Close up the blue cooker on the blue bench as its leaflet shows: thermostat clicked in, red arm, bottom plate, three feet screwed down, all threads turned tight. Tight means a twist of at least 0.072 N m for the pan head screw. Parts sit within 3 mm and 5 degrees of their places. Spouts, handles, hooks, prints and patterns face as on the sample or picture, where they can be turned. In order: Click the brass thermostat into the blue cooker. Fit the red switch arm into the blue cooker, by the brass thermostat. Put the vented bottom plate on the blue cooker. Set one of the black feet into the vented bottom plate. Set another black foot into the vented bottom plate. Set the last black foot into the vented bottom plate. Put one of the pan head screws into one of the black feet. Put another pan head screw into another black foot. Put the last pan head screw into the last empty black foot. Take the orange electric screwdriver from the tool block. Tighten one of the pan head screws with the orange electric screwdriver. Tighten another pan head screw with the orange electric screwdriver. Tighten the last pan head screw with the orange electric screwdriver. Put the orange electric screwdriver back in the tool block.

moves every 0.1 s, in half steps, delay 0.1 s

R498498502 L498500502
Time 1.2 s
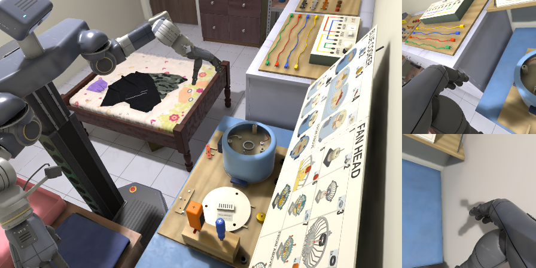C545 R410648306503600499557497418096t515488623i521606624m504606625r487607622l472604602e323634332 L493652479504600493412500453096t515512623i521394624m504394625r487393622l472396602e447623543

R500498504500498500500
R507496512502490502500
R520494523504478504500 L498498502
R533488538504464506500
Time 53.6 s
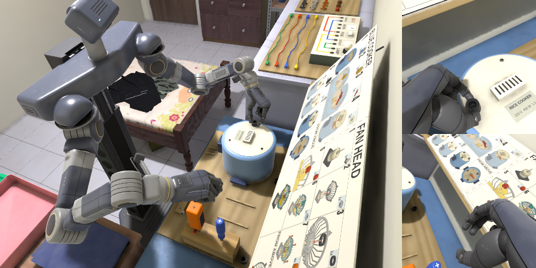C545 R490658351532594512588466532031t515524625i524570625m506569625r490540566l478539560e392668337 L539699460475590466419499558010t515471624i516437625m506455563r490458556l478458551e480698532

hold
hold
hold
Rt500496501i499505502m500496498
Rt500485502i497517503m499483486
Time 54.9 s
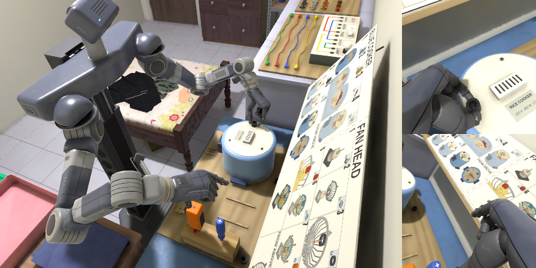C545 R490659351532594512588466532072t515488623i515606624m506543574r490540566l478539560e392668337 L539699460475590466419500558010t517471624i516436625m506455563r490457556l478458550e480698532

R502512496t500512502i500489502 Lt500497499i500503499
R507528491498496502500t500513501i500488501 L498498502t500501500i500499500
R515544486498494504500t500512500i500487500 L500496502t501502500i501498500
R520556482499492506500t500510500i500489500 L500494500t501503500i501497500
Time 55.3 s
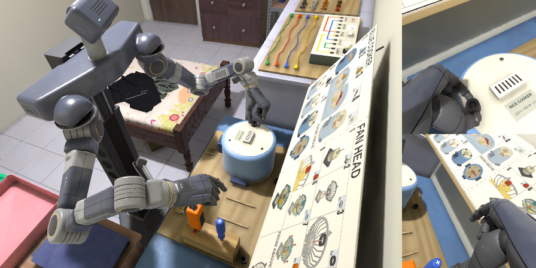C545 R492664348531594512588467534049t515503625i515591625m506544574r490540566l478539560e393670338 L539699460475590466419500558013t516472624i515434626m507455563r490457556l478458550e480698532

R522566478497490506500t500511500i500488500e519514506 L498482500t500504500i500496500
R522572478497490506500t500503500i500497500e521512506 L496468504500500498500t499506500i500494500m500501505r500502503l500502504
R522574478497490508500t500507500i500494500m500500498r500500499l501500498e525512506 L490464519501502490500i499495500m500500506r500501503l500501503
R524574476497490508500t500502500m500500501r500500501l501500500e531508505 L483466536500506482500t499503500m500500506r500502506l501502505
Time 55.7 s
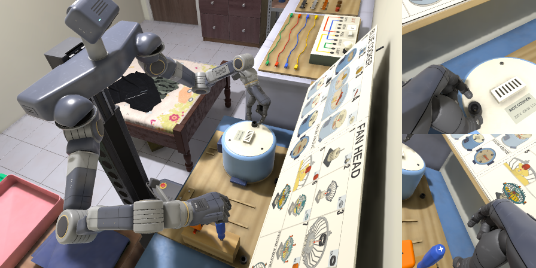C545 R497680343524596513587473542036t515512625i515582625m506544574r490540565l478539559e398674340 L538694461478591466419502558021t516478624i516428626m507456567r490458558l478459553e482696534

R524574476495490509500t500502500m500500501r500500501e531506507 L475464553497510474500t499501500m500500506r500500504l501501502
R524574476495492507500i500498500m500500501e533506507 L470460565495514470500m500501505r500500504l500500502
R524574478495494507500t500506499i500493499m500500498r500500499l500500499 L465458570495514466500m500500502r500500502l500500502
R524574479495494507500t500501500i500498500m500500499r501500500l500500499 L463460572495514466500m500500502r500500502
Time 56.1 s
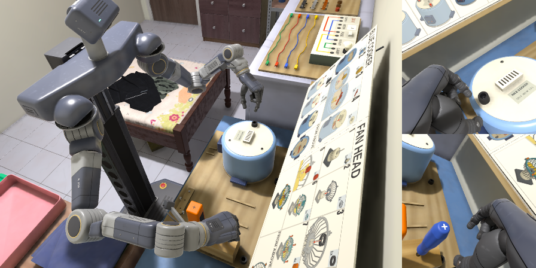C545 R503697337517598511585479548030t515515625i515576625m506544574r490540566l479539560e404675341 L533685474496593464427521565022t515479624i515427626m507456573r490459563l478460556e473700539

R526576483495494509500i500502500m500500501l500501500 L461462572493514467500r500500502
R527576485495492509500t500499500m500500501l500500501 L461462574491514469500l501500502
R527574489497492506500r499500500 L459462576489516469500r500501501e449516509
R527572493497494506500 L458464579487516469500r500501501e450514507
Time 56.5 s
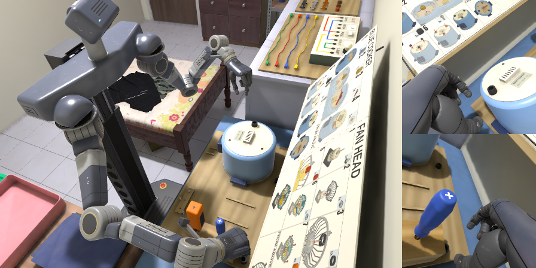C545 R510716334510599509583486554030t515516624i515578625m506543574r490540566l479539560e414676344 L524676492517588456445545570022t515479624i515427626m507456574r490459566l479460559e461704541

R526568497497494506500 L456464579487514469500
R524560500497492506500 L459464574487512473500
R518546500496494504500 L470472557490510481500
R512532501498496502500 L480482538493508487500
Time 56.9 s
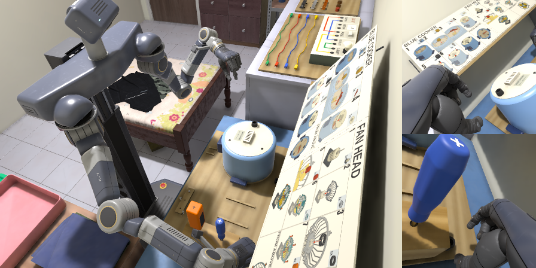C545 R514727334505600508581491558030t515516624i515578625m506543574r490540566l479539560e426675349 L518669505529581449459559569022t515479624i515427626m507456574r490460566l479460559e454707541

R506516501 L488492519
L495496507498502498500
L498498500
hold
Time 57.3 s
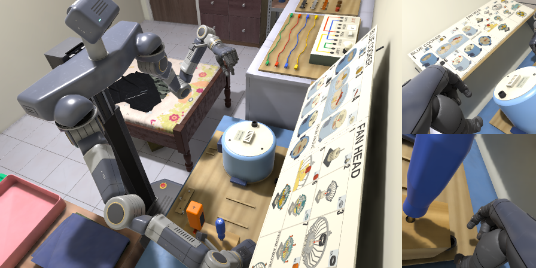C545 R515730334505600508580491559030t515516624i515578625m506543574r490540566l479539560e428674350 L517668507530579446462562569022t515479624i515427626m507456574r490460566l479460559e453707541

hold
hold
hold
R496498498
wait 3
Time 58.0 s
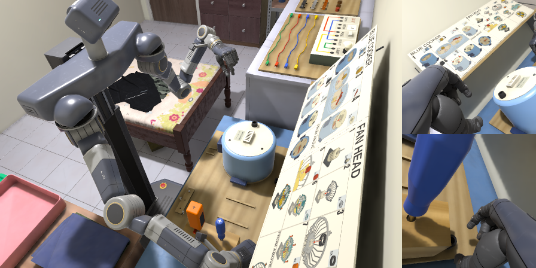C545 R515730333505600508580491559030t515516624i515578625m506543574r490540566l478539560e428674350 L517668507530579446462562569022t515479624i515427626m507456574r490460566l479460559e453707541

R497512506t500505500i500495500
R495528513
R494534517t500505500i500495500
R493532515t500504500i500495500
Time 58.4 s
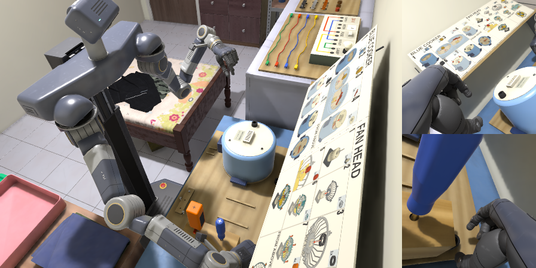C545 R515734335505600508580491559024t515520624i515574625m506543574r490540566l478539560e427677351 L517668507530579446462562569022t515479624i515427626m507456574r490460566l479460559e453707541

R493530507t500504500i500495500
R496522502t500504500i500495500
R498510502t500504500i500495500
R498502502t500504500i500495500 L498500500
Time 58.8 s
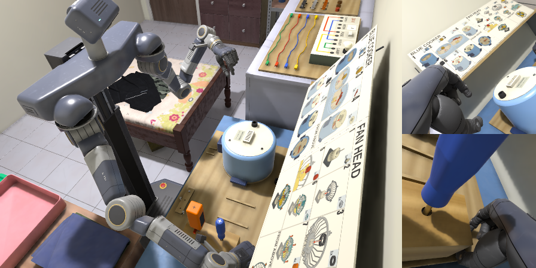C545 R514739336505600508580491559017t515524625i515568625m506543574r490540566l478539560e427679352 L517668507530579446462562569022t515479624i515427626m507456574r490460566l479460559e453707541

Rt500505500i500495500
Rt500506500i500495500
Rt500507500i500495500
Rt500503499i500499499
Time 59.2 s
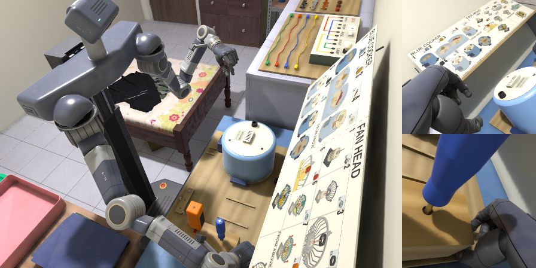C545 R514739336505600508580491559013t515525625i515563626m506543574r490540566l478539560e427679352 L517668507530579446462562569022t515479624i515427626m507456574r490460566l479460559e453707541

Rt500508498i501495498r500500499l500500499
Rt500512497i501491497m500500497r500500497l501500497
R498502502t500511497i501492498m500500498r500500498l501500498
R496498500t500503500i500499500m500499500r500500501l500500501e495494494
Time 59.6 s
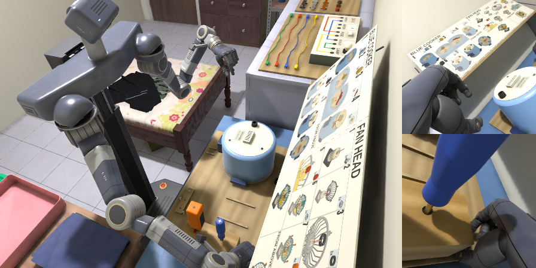C545 R514739336505600508580492559011t515526625i516561625m506544573r490540564l479539558e427679352 L517668507530579446462562569022t515479624i515427626m507456574r490460566l479460559e453707541

R494494497t500498500i500502500m500500502
R494494497t501496500i500503500
Rt501496500i500504500
Rt500496500i499506500
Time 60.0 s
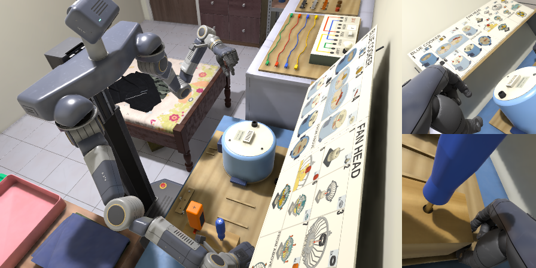C545 R513739336505600508580491559015t515524625i516563625m506544574r490540566l478539560e426678351 L517668507530579446462562569022t515479624i515427626m507456574r490460566l479460559e453707541

Rt500499500i500506500
Rt500501500i500504500
Ri500502500
Rt500507499i500497500
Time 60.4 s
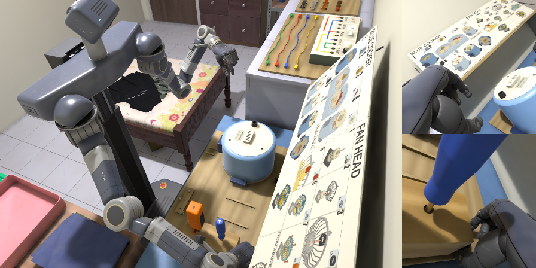C545 R513739336505600508580491559020t515522625i516570625m506544574r490540566l478539560e426678351 L517668507530579446462562569022t515479624i515427626m507456574r490460566l479460559e453707541

Rt499507499
Ri499496500
Rt500504500i500496500
Ri500496500
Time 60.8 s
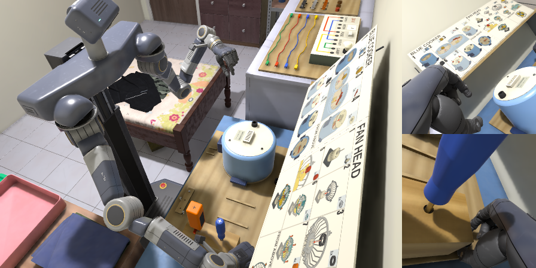C545 R513739336505600508580491559011t515529624i515566625m506544574r490540566l478539560e426678351 L517668507530579446462562569022t515479624i515427626m507456574r490460566l479460559e453707541

Rt500501500i499500500
Rt500503499i500496499
Rt501507498i501492498m500500497r500500498l501500498
Rt501510497i502489497r500500497
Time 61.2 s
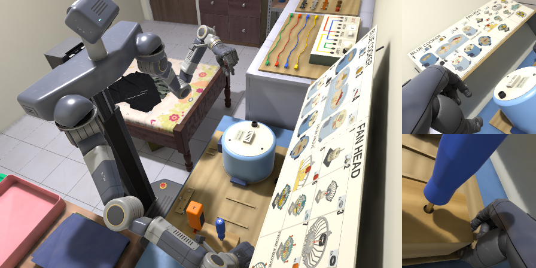C545 R513739336505600508580491559009t515530624i515564625m506544573r490540565l478539559e426678351 L517668507530579446462562569022t515479624i515427626m507456574r490460566l479460559e453707541

Rm500500497l501501497
Rt501511497i502489497m500500497r500500497
Rm500500497r500500497l501500498
Rm500500497r500500497l500500498
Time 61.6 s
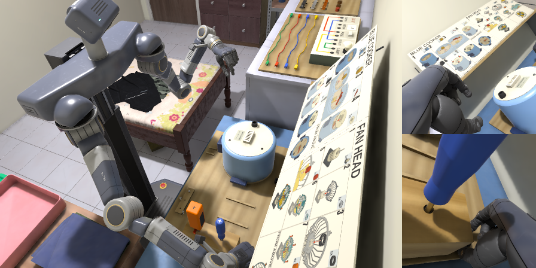C545 R513739336505600508580491559008t515530624i516563625m506544568r490540561l479540555e426678351 L517668507530579446462562569022t515479624i515427626m507456574r490460566l479460559e453707541

Rm500500497r500500497l500500498
hold
R498494500m500500497r500501497l500501498
R498478500
R498456500500500496500i501490497m500500497l500501498
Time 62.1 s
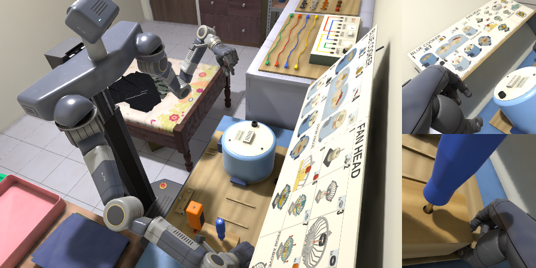C545 R513736336505600508580491559008t515530624i516563625m507544565r490541557l478541553e426678350 L517668507530579446462562569022t515479624i515427626m507456574r490460566l479460559e453707541

R498430502499500488500
R501408506498498482500m500501498r500501499l500501499
R504398516498496476500
R507398527497496474500e463502488
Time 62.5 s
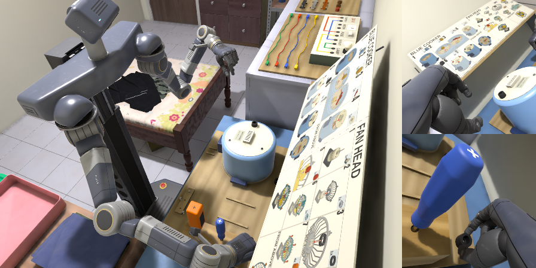C545 R514719337518598506578482560009t515530624i516563625m507545562r490542556l478542551e418678347 L517668507530579446462562569022t515479624i515427626m507456574r490460566l479460559e453707541

R510404541497498474500r500502499e469502489
R514410557498500478500
R515422571498502484500
R518434581499502490500
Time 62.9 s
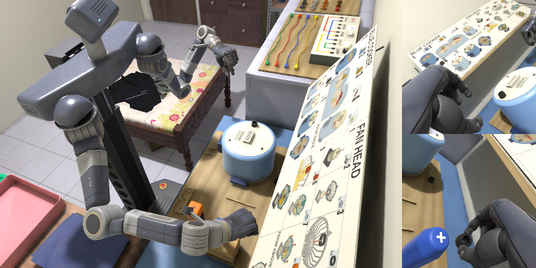C545 R518699349533594504574471561009t515530624i516563625m507545562r490543556l478542551e412679345 L517668507530579446462562569022t515479624i515427626m507456574r490460566l479460559e453707541

R521446590498504496500e512490499
R524456598498508500500e522482498
R524468602501512506500e532478501
R525476604501514510500e545472504
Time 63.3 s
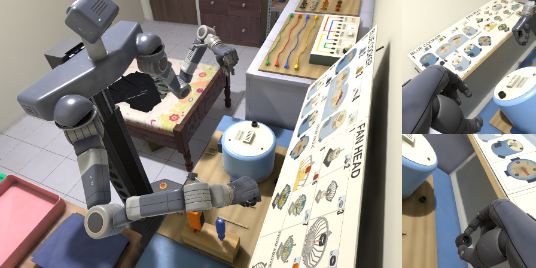C545 R524689372532595501579473556009t515530624i516563625m507545562r490543556l478542551e416676345 L517668507530579446462562569022t515479624i515427626m507456574r490460566l479460559e453707541

R527484604501516512500e553470509
R529490604503520514500e564468518
R531496605506524516500e571470527
R531502605508526515500e576472539
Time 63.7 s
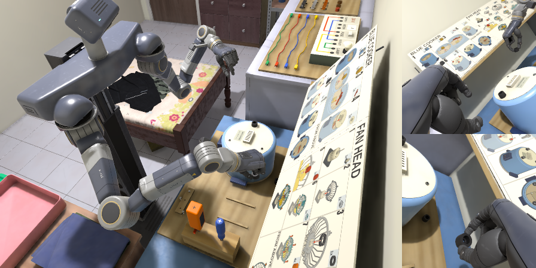C545 R530687392523597499587480544009t515530624i516563625m507545562r490543556l478542551e430669349 L517668507530579446462562569022t515479624i515427626m507456574r490460566l479460559e453707541

R530508601510530515500e577476549
R532512599510532515500e576478557
R532514595511534513500
R531512589511532509500
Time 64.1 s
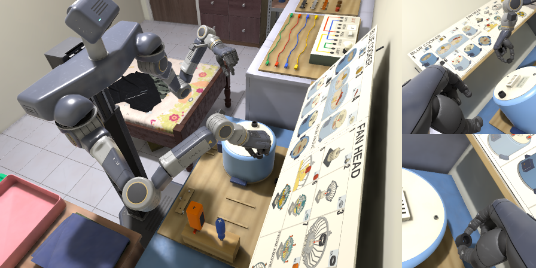C545 R537690414511599502597488521009t515530624i516563625m507545562r490543556l478542551e446664361 L517669507530579446462562569022t515479624i515427626m507456574r490460566l479460559e453707541

R521512568507524505500
R513508545504516504500
R504504522
hold
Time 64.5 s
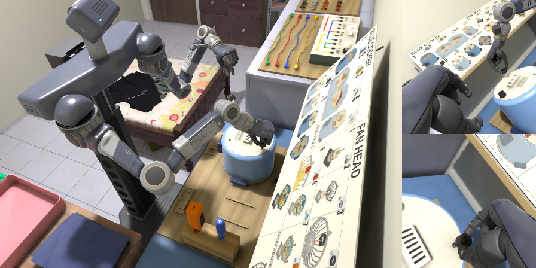C545 R541692426508600504599491508009t515530624i516563625m507545562r490543556l478542551e453663370 L517669507530579446462562569022t515479624i515427626m507456574r490460566l479460559e453707541

hold
hold
hold
hold
R498508498t502511497
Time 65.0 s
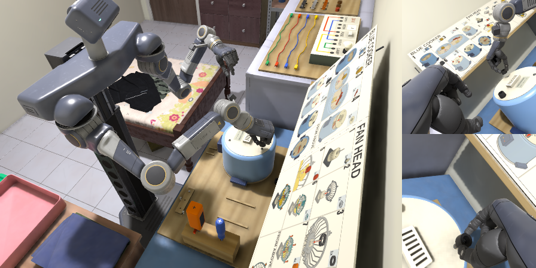C545 R541692426509600504599491508009t515530624i516563625m507545562r490543556l478542551e453664370 L517669507530579446462562569022t515479624i515427626m507456574r490460566l479460559e453707541

R498518498
R498520496500502500500e498506500
R496518498e498502498
R496516498500500500500
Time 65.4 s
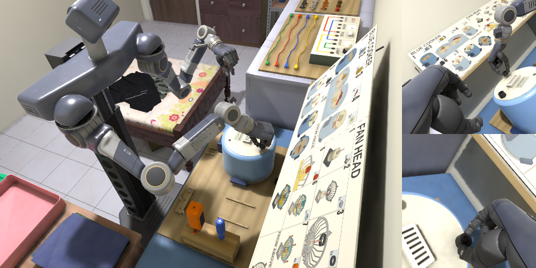C545 R541696425508600504599491508009t515530624i516563625m507545562r490543556l478542551e453665370 L517668507530579446462562569022t515479624i515427626m507456574r490460566l479460559e453707541

R496512500
R498506498
hold
hold
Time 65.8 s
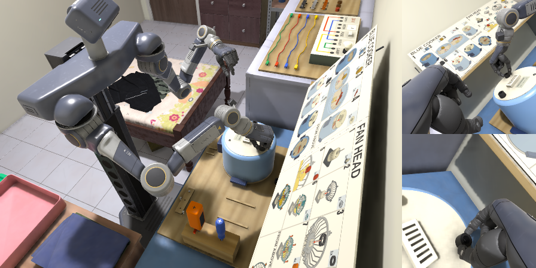C545 R541698425508600504599491508009t515530624i516563625m507545562r490543556l478542551e452666370 L517669507530579446462562569022t515479624i515427626m507456574r490460566l479460559e453707541

Rt501508498i501492498
Rt500503499i500497499
R498498500t500499500i500501500
Rt500498500i500502500
Rt500497500i500503500
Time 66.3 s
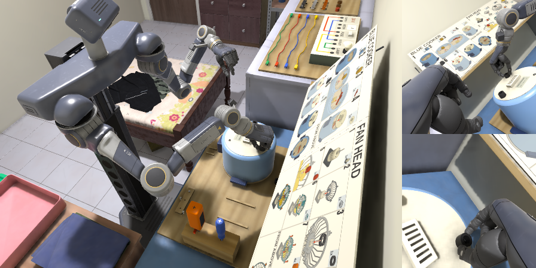C545 R541698425508600504599491508012t515529624i515565625m507545562r490543556l478542551e452666370 L517669507530579446462562569022t515479624i515427626m507456574r490460566l479460559e453707541

Rt500496500i500504500
Rt500488500i500511500m500499505r500498504l501498503
Ri500510500m500499506l500499503
Rm500500507r500498507l501498505
